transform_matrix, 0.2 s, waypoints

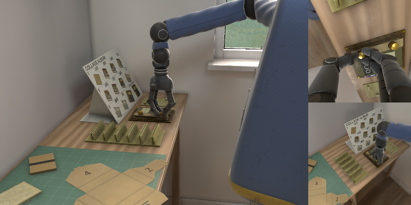R 707 -437 46, 0 -1 -100, 100 2 0, 6, tips 0 -13 176, 15 15 177, -15 15 177. Base. Camera -86 861 654, 51 -79 -35, -85 -53 -2
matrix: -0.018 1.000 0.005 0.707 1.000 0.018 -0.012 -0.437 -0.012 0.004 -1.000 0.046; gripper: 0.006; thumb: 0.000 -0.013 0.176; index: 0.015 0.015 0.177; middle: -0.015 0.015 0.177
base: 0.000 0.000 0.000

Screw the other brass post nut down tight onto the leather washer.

matrix: 0.366 0.931 0.011 0.706 0.931 -0.366 -0.009 -0.435 -0.004 0.013 -1.000 0.048; gripper: 0.000; thumb: 0.000 -0.014 0.176; index: 0.015 0.016 0.177; middle: -0.015 0.016 0.177
base: 0.000 0.000 -0.001
